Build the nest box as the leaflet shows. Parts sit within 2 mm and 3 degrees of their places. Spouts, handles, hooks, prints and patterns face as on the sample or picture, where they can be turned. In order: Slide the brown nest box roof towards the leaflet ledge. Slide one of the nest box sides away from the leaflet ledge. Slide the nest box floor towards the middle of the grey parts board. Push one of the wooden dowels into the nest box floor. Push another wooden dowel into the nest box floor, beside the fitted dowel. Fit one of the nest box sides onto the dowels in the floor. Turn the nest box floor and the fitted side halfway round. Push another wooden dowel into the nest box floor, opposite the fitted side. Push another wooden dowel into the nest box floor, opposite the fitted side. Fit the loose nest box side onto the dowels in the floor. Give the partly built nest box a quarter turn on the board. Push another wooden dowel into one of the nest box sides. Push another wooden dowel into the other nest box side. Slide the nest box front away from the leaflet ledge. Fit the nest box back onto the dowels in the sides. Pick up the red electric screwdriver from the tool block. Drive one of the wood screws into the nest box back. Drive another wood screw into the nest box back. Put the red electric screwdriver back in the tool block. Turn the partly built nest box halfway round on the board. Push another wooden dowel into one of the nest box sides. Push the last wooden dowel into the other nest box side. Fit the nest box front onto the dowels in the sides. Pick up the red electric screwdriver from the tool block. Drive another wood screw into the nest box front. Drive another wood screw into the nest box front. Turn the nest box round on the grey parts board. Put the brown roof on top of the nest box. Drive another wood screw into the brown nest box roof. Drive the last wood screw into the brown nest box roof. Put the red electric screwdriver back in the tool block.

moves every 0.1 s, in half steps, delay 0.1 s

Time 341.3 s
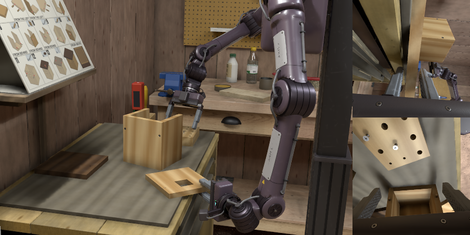C514 R509620687473586457585501448110e585528754 L525639589453500588500400500016e578559542

hold
L500498500
L500490500
L501478499
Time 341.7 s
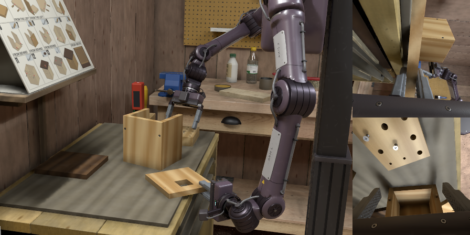C514 R510620687473586457585501448110e585528754 L525639589453500588500400500015e577559542

L507458501503502503500
L515442508504506504500
L529428518507516504500
L543418527512524505500
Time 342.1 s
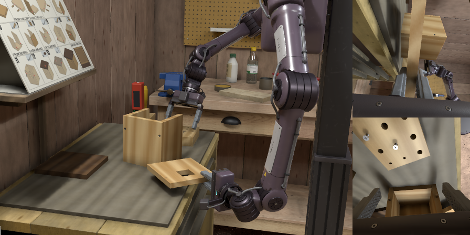C514 R509620687473586457585501448110e585528754 L527629590456498590501400499015e576553533

L544412537515530508500
L543410544515534508500
L534408552515534508500
L520410558513532506500
